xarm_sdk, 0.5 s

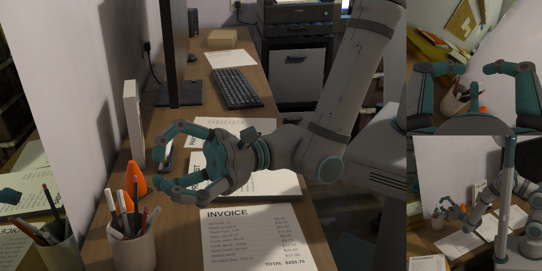R 327 595 221, 47 88 8, 87 -47 14, 42, tips 0 -31 161, 26 16 161, -27 16 161. Camera -105 968 590, 58 -67 -47, -78 -63 -5
arm.set_servo_cartesian([327.5, 594.8, 220.8, 59.3, -80.9, -177.5])
arm.set_gripper_position(193)
arm.move_thumb(0.0, -30.6, 161.1)
arm.move_index(26.3, 15.7, 160.7)
arm.move_middle(-26.8, 15.6, 160.8)

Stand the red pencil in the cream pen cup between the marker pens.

arm.set_servo_cartesian([295.2, 543.7, 250.6, 58.7, -80.8, -176.9])
arm.move_thumb(0.0, -30.5, 161.1)
arm.move_index(26.3, 15.3, 160.6)
arm.move_middle(-26.3, 15.5, 160.6)
